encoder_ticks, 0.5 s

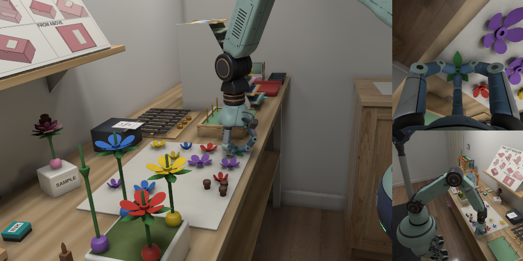R joints 26 42 105 7 27 -48, 420 -224 808, 1 0 -100, 96 27 0, 10, tips 0 -13 132, 11 6 132, -11 7 133. Torso joints 284. Base. Camera 191 677 1236, 34 -87 -36, -94 -33 -7
2349,2524,3240,2129,2350,1497,10,0,-13,132,11,6,132,-11,7,133,284,0,0,2048

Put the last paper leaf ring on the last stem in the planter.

2350,2515,3244,2128,2357,1498,0,0,-12,131,8,4,130,-8,5,130,284,0,0,2048
